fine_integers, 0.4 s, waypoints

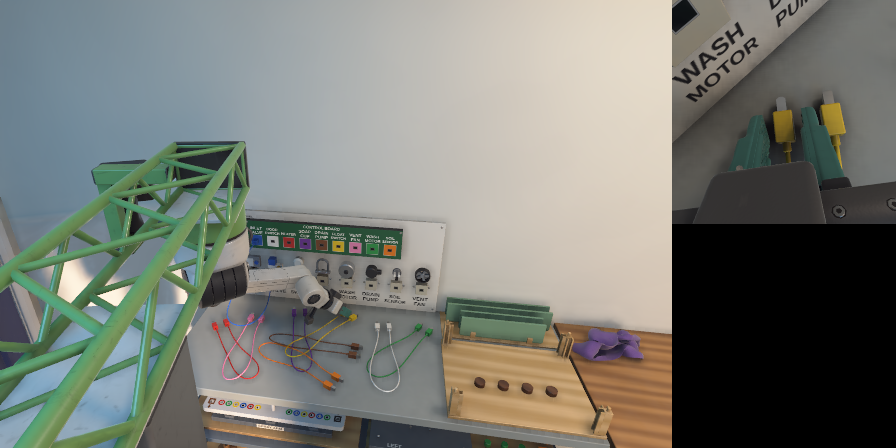R 842 -289 21, 47 -53 -71, -74 -67 0, 30. Base. Camera -387 -212 930, 91 -4 -42, -4 -100 0
84182,-28942,2062,24180,-10726,9982,2977,0,0,0

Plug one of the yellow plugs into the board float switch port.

84191,-28937,2089,24188,-10729,9977,0,-33,6,4
